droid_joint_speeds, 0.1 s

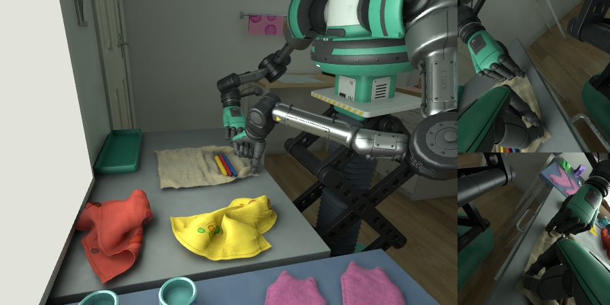R joints 14 51 -37 120 71 -65 -52, 321 -111 741, 0 -1 -100, -2 100 -1, 0, tips 16 39 125, 19 53 126, 6 43 65, -10 41 58, -21 41 53. L joints 20 39 -45 118 60 -67 -42, 323 38 741, 0 0 -100, 0 100 0, 0, tips 15 -38 125, 18 -51 126, 7 -43 65, -9 -40 58, -21 -40 53. Torso joints 238. Base. Camera 562 718 1089, -22 -89 -39, -97 23 2

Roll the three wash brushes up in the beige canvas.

[0.00, 0.00, 0.00, 0.00, 0.00, 0.00, 0.00, 1.00, 0.000, 0.000, 0.000, 0.000, 0.000, 0.000, 0.000, 0.010, -0.008, 0.000, 0.000, 0.000, 0.000, 0.000, 0.000, 0.00, 0.00, 0.00, 0.00, 0.00, 0.00, 0.00, 1.00, 0.000, 0.000, 0.000, 0.000, 0.000, 0.000, 0.000, 0.000, 0.000, -0.010, -0.005, -0.005, 0.000, 0.000, 0.000, 0.000, 0.000, 0.000, 0.00]
